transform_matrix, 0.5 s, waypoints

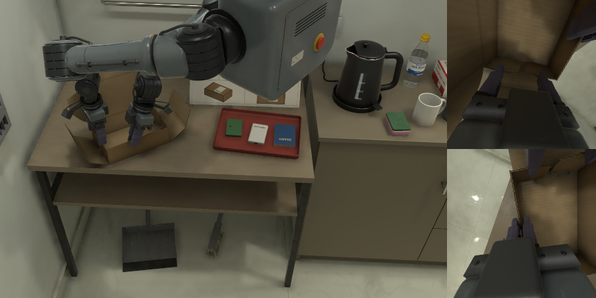R 411 172 67, 12 32 -94, 94 -33 0, 12. L 515 237 81, 2 0 -100, -94 33 -2, 74. Base. Camera -600 960 1202, 46 -57 -68, -77 -64 2
right matrix: 0.312 0.943 0.117 0.411 0.885 -0.334 0.325 0.172 0.345 0.002 -0.939 0.067; gripper: 0.012
left matrix: -0.329 -0.944 0.022 0.515 -0.944 0.329 0.001 0.237 -0.008 -0.020 -1.000 0.081; gripper: 0.074
base: 0.000 0.000 0.000

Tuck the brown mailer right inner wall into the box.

right matrix: 0.695 0.708 0.128 0.361 0.660 -0.698 0.279 0.110 0.287 -0.110 -0.952 0.113; gripper: 0.049
left matrix: -0.333 -0.943 0.002 0.510 -0.943 0.333 0.003 0.236 -0.003 -0.001 -1.000 0.073; gripper: 0.075
